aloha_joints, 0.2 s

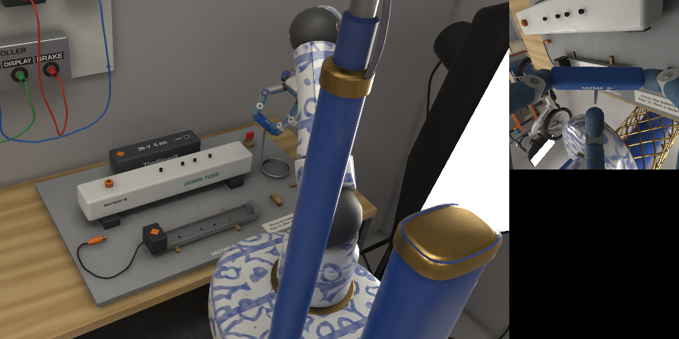R joints 17 45 -33 85 48 98 66, 469 -150 1036, -4 70 -71, -62 -58 -54, 58, tips 0 -48 146, 45 29 146, -8 5 137. Torso joints 582. Base. Camera -475 548 1797, 65 -46 -61, -50 -86 11
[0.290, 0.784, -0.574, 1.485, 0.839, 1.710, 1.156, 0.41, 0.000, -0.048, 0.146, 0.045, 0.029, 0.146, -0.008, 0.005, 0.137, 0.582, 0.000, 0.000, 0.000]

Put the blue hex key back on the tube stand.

[0.289, 0.798, -0.622, 1.494, 0.846, 1.718, 1.335, 0.30, -0.001, -0.016, 0.137, 0.015, -0.010, 0.132, -0.008, 0.005, 0.137, 0.582, 0.000, 0.000, 0.000]
